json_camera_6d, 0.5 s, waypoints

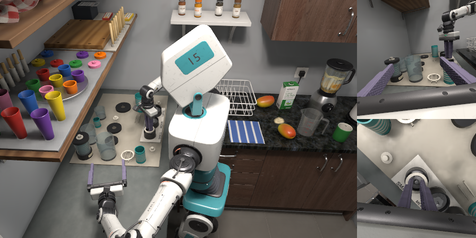R -174 54 1531, -2 76 65, -62 -52 59, 19. L -326 211 1176, -19 -63 75, 98 -11 15, 128. Base. Camera 1105, 1 -77 -64
{"right": {"position": [-0.174, 0.054, 1.531], "rotation": [-0.788, 0.388, -0.479, -0.616, -0.517, 0.594], "gripper": 0.019}, "left": {"position": [-0.326, 0.211, 1.176], "rotation": [0.017, -0.769, -0.638, 0.982, -0.107, 0.155], "gripper": 0.128}, "base": [0.000, 0.000, 0.000]}

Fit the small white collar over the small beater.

{"right": {"position": [-0.175, 0.061, 1.537], "rotation": [-0.787, 0.387, -0.481, -0.617, -0.514, 0.596], "gripper": 0.022}, "left": {"position": [-0.326, 0.211, 1.176], "rotation": [0.017, -0.769, -0.639, 0.982, -0.107, 0.155], "gripper": 0.128}, "base": [0.000, 0.000, 0.000]}
